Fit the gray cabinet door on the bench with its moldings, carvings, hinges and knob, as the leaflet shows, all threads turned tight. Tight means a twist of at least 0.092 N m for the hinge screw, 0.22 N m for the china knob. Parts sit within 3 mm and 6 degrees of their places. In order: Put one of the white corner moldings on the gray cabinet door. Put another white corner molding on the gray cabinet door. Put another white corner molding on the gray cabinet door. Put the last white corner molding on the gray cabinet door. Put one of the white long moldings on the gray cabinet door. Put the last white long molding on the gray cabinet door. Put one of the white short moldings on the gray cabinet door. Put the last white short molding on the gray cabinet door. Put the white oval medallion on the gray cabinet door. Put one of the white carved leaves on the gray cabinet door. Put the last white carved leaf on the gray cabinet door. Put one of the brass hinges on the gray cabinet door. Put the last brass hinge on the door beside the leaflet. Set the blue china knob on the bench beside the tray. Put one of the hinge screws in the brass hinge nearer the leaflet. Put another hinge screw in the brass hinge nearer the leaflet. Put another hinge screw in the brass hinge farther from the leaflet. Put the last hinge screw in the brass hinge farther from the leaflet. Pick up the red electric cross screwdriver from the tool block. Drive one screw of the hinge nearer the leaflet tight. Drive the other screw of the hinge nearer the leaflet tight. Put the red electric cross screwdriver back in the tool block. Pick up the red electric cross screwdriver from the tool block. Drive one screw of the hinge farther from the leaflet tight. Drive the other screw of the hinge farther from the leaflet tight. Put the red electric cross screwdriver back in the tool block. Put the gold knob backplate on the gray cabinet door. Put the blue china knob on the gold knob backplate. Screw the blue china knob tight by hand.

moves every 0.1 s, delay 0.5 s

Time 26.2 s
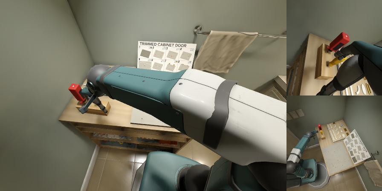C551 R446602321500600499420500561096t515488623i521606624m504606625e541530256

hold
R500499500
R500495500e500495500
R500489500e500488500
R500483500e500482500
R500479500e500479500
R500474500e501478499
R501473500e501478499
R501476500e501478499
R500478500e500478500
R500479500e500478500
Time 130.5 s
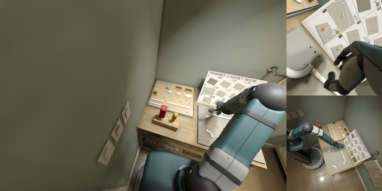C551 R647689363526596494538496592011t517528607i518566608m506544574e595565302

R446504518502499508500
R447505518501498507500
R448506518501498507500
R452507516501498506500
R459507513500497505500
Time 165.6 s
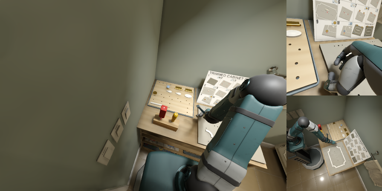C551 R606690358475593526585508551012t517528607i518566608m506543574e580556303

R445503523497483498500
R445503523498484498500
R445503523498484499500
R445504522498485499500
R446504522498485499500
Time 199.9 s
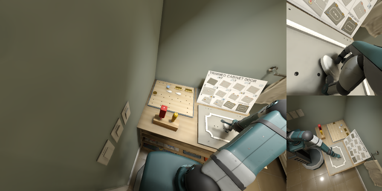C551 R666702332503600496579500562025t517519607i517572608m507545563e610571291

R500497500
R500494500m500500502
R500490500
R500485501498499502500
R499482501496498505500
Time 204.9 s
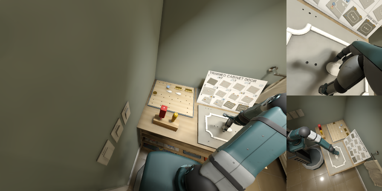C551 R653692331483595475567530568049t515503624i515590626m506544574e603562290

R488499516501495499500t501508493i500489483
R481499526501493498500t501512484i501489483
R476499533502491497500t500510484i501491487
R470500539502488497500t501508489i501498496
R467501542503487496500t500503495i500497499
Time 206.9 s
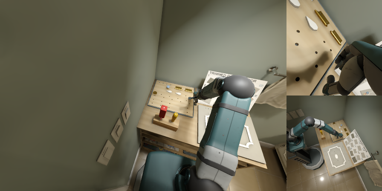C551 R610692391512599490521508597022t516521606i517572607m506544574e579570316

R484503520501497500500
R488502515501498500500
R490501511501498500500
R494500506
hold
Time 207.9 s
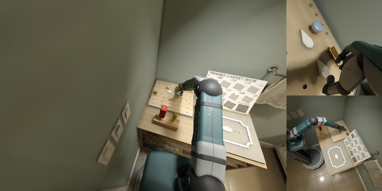C551 R589696420516599499502500600023t516521606i517573607m506544574e568585327

hold
R501500500
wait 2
R501509500
R501518500
R501520500
R501515500
R500510500
R500505500
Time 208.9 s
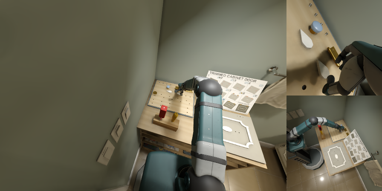C551 R589697420516599500502500600023t516521606i517573607m506544574e568586327

hold
R500501500
hold
R500500500
Rt501505500i501495500
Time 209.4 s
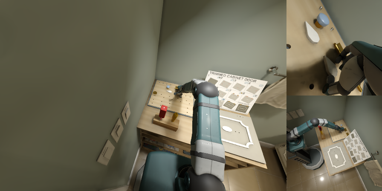C551 R589704420516599500502500600023t516521606i517573607m506544574e569591329

hold
Ri500495500
Ri500495500
Rt500501500i500495500
Rt499498500i500499500
Rt500500499i500499499
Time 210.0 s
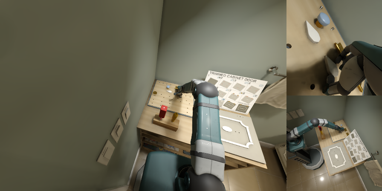C551 R589704420516599500502500600021t516522606i517572607m506544574e569591329

Rt500503499i500498498m500500497
Rt501505499i501496498
Rm500500497
Rt501505499i501494499m500500497
Rt500505499m500500497
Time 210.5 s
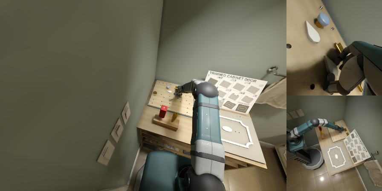C551 R589704420516599500502500600015t517525606i517566608m506544574e569591329

Rm500500497
Rm500500497
R500497500m500500497
R500493500
R500488500m500500497
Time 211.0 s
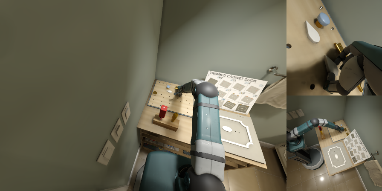C551 R589704420516599500502500600013t517526606i518566607m506544570e569591329

R502484498t501504498i501495498
R508481492500502500500t500502499i500497499m500501498
R516481484500503500500t500501499m500500501
R526483474500505500500m500500502
R534486466500507500500m500500503
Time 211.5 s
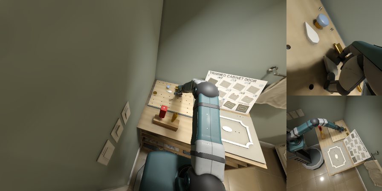C551 R589702420516599500502500600013t517527607i518565608m506544565e568589328

R538490461499508500500m500500502
R539492460499509500500
R539494459499509500500t500503498i501496498m500500499
R540496459500509500500
R541497459500510500500i501495498m500500498
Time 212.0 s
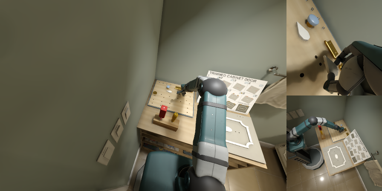C551 R595694414517599499506500600013t517527607i517566608m506544564e571580324

R541497459499510500500t500503498m500501498
R541498458499510500500
R541498458500510500500t500504498
R542500458500511500500m500500499
R541500459500511500500i501494498
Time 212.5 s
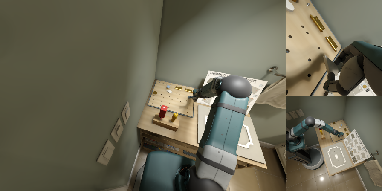C551 R617690391516599497524499597013t518527607i518566608m506544565e582568313

R541501458499511500500
R541502458499510500500
R542503457499511500500
R541503458500511500500
R541504458500511499500
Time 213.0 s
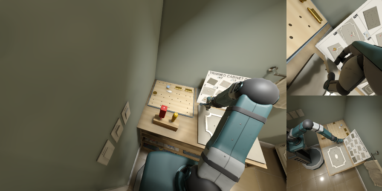C551 R635689372515599494540500592013t518527607i518566608m506545563e590565306

R539506459500510499500
R536508462500510500500
R532508466500509500500
R527508472500507500500
R520510478499505500500
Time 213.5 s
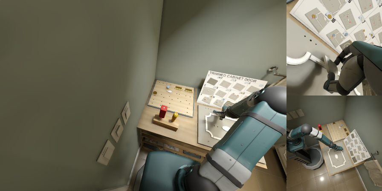C551 R656690350513599490557500582013t517527607i518566608m506545563e600564296

R514511485500503500500
R510511490500502499500
R505511494
R502510497
R500509499
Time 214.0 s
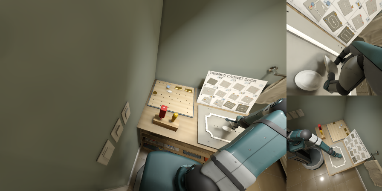C551 R673694332511599489570500571013t517527607i518566608m506545563e609568289

R500506500
R500503500
hold
hold
R500500501
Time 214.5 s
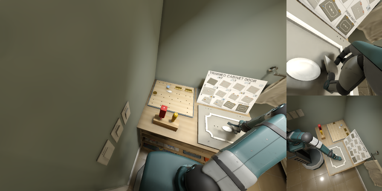C551 R677700328511599488573500569013t517527607i518566608m506545563e613573288

R501499500
R501499498
R500499495
R499501495500500500500i500495499
R499503498t500502498i500497499
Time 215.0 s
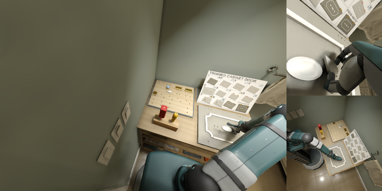C551 R677701328512599488572500569013t517527606i518566608m506545563e614574288

R500504499500500500500t500501499m500499502
R500504499
R500504499t501502499i501496499
Ri501495499
Rt501503499m500501499
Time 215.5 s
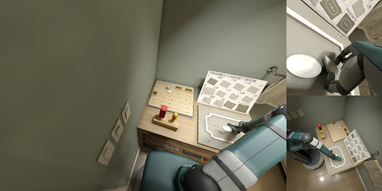C551 R677701326512599488573500569013t517527606i518566608m506545563e614573287

Rt500504498i500494498
Ri501494498
R501500500m500500499
R502499501
R501499502
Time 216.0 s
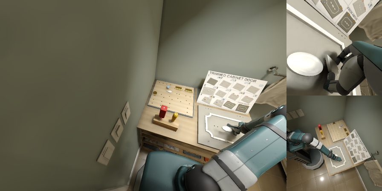C551 R677702326512599487573500569013t518527606i518566608m506544565e614574287

R501499503
R501501503
R501503502
R502504501
R502505501
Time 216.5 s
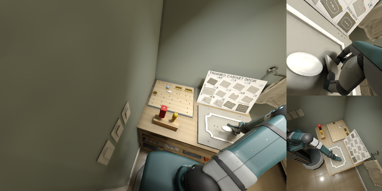C551 R677702326511599487573500569013t518527606i518566608m506545563e614574287

hold
hold
hold
R501501500
R501502500
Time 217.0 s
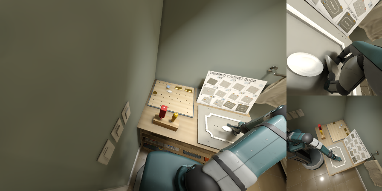C551 R678703326511599487573500569013t517527606i518566608m506545563e614574288

hold
hold
hold
R501501500
R501500500500501501500t501503499i500495498
R501500500503506503500i500496499
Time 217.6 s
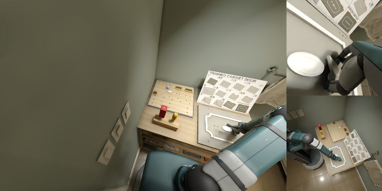C551 R678703326512599488573500569013t517527606i518565608m506545563e615575288

R501500500506510505500t502502499
R501500500507513505500
R502501500508514505500
R502501500508514505500
R501500499508514505500t501502499m500500501
R501501499509514505500
R502501499509514504500
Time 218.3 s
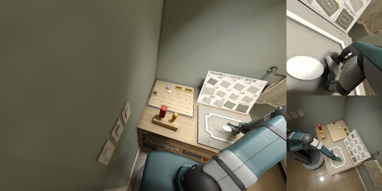C551 R677703326506600492579500561013t517527606i517566608m506545563e615575287

R502500499509514503500
R501500500510514503500
R501501500510514503500
R501501499509513502500
R501500499506508501500
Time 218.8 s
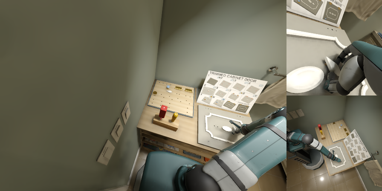C551 R677703327496600509593500538013t518527606i517566608m506545564e615575286

hold
hold
Rt500501499i501497498
Rt500501500i500499500
Rt500499500i500501500
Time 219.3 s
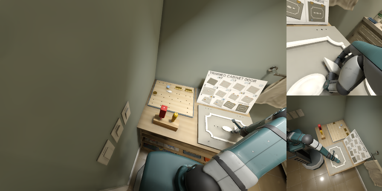C551 R677703327495597525598500517013t518527606i517566608m506545564e616575286

R501500501t499497500i499503500
Rt499495500i499505500
hold
Rt500497500
hold
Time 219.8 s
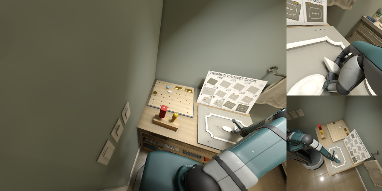C551 R677703327496597525599500517014t518527606i517567609m506545564e616575286

hold
hold
R499499500t500501500
R499498500
R500496500i500500499m500499503
R500493500t499501500m500499506
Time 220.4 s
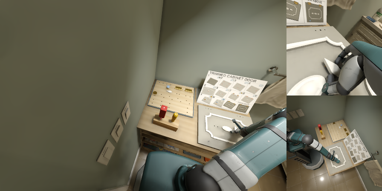C551 R677703327496597525599500517022t518521606i516572609m506545564e616576286

R500490500m500500506
R500486500499499500500m500500506
R500485501497496500500m500500505
R499488501493492499500
R499492501490488499500
R499495501489486499500
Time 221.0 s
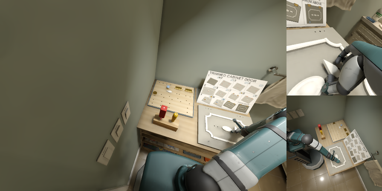C551 R677701327496597525599500517021t517522606i517572608m506544568e615574285

R498496500489485499500
R497496500489485499500
R497496500489485499500
R497496500490485499500
R497496500490485499500
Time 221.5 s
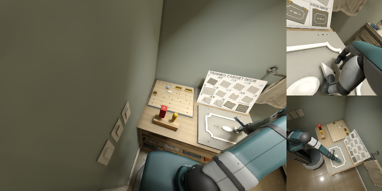C551 R677695327494599514595501530020t517523606i517572608m506544574e613570284

R497496500490485499500
R497497500490485499500
R497497499491484499500
R496497499491484499500
R496497499491484500500
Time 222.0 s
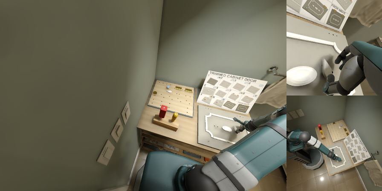C551 R675693326496600491582509556020t517523606i517572608m506544574e611568285

R496498499491484500500
R496498499491484500500
R496498498492484500500
R496497498492484500500
R495498498492484500500
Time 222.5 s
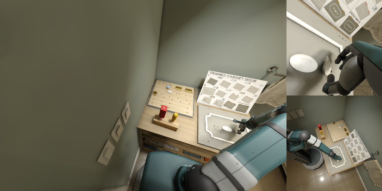C551 R674692325502596474563519575020t517523606i517572608m506544574e610567286

R495498498492484500500
R495499498493484500500
R494500497493485500500
R494501496494487500500
R496501497496492500500
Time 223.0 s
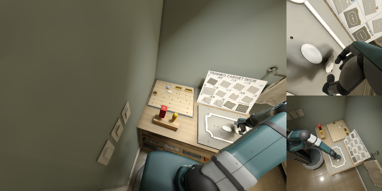C551 R672690323512591461539531586020t517523606i517572608m506544574e609566287

hold
hold
hold
hold
hold
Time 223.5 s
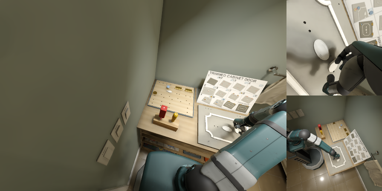C551 R670690322523587456518541590020t517523606i517572608m506544574e608565287

R499499499
hold
R500500500500500500500
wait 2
R499500499t499495500i499506499
R498501498t498488509i498515513
R498502499t499485516i499517518
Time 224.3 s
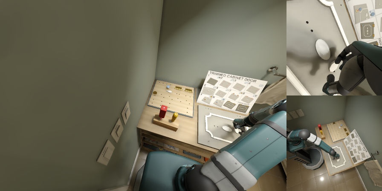C551 R670690321523587456518541590020t517523606i517572608m506544574e608565287

R499503500t499486516
R500504500
R500505500t501497503i500500501
R500506500t501499501
R500506500
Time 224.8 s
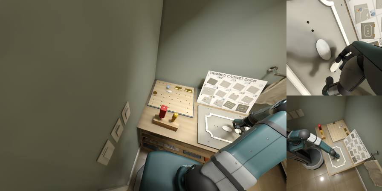C551 R669691321523587456518541590033t516515612i515583616m506544574e608565287

R502505502t499499500
R504503503
R507501505
R510500506
R512500505
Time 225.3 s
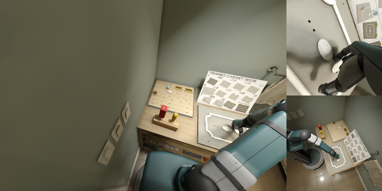C551 R669693321523587456518541589048t516504625i515590626m506544574e608566287

R514500502500501500500
R514500498500502500500
R513500496500502500500
R510500494500502500500
R508499493500502500500
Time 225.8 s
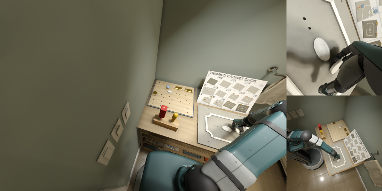C551 R673694323523587456518541589049t515503625i515590626m506544574e610569288

R506499492500502500500
R504499493
R503498494500501500500
R502497495
R501497496500501500500
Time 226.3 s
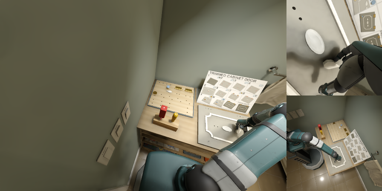C551 R679694322521587455520541589049t515503625i515590626m506544574e613572288

R500498496
R500499497
hold
R500498501
R500494502
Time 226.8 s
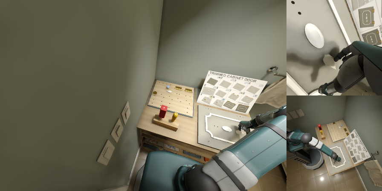C551 R681693318520587454522541588049t515503625i515590626m506544574e613572286

R500486502
R500481501
R500485500
hold
hold
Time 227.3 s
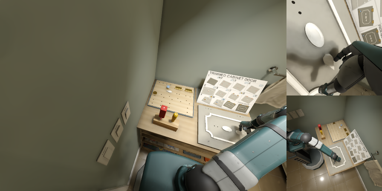C551 R681692318520587454523541588049t515503625i515590626m506544574e613571285

R500500500
R499500500501501499500t500501498i500497496
R499501501505504495500t501508493i501489483
R500502503509507490500t501512484i501489483
R499503503512509488500t500510484i501491487
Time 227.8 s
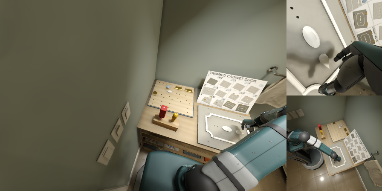C551 R681686318520587454523541588049t515503625i515590626m506544574e611568284

R499504502513509488500t500509489i500497496
R499505502513509489500t500503495i500497499
R499506502513509489500t500504498i500497500
R498507502514508489500t500503499i500497499
R498507502514508490500t500501500i500498500
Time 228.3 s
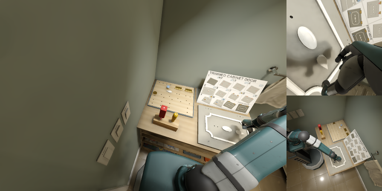C551 R681687319525588460532531589032t516514614i516578610m506544574e610566284

R499507502514507490500t501503500i501495499m500500499
R500507502515507490500t501500500i500500501m500499500
R499508503514506490500t500502499i500497499m500500499
R499507503513505492500t500499500i500502500m500500501
R499504502508503495500i500502500
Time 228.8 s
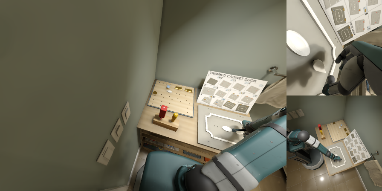C551 R681690321538590477550501587023t516521606i517573607m506544574e610565283

R500501501
hold
hold
R500510500
R500519500
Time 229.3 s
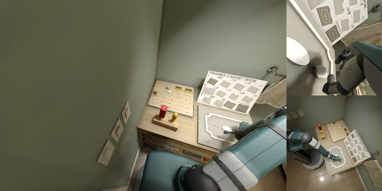C551 R681694323550587494557472577020t517522606i517571607m506544574e613571285

R500520500
R500514500
R500509500
R500505500
R500503500
